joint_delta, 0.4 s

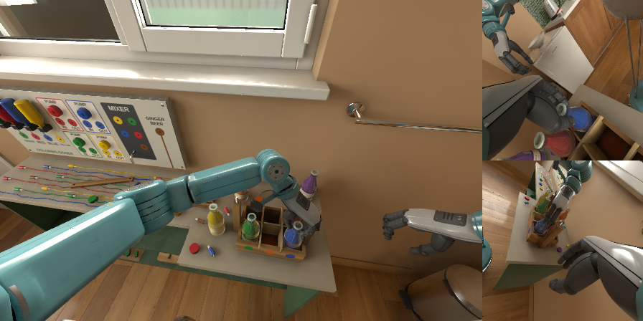R joints -22 78 17 122 93 -54 -30, 359 -341 202, 0 0 -100, 62 78 0, 35, tips 15 22 124, 21 72 125, 4 72 125. L joints 60 3 -70 80 77 -70 -43, 388 -112 144, 1 0 -100, 30 95 0, 22, tips 15 -26 124, 21 -63 126, 4 -62 125. Torso joints 378. Base. Camera 127 11 639, 72 10 -69, 14 -99 0

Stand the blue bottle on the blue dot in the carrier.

R500500500500500500500499t500499500i500501500m500500500 L499501499499499500499516t500505500i500490500m500488500 B500500500
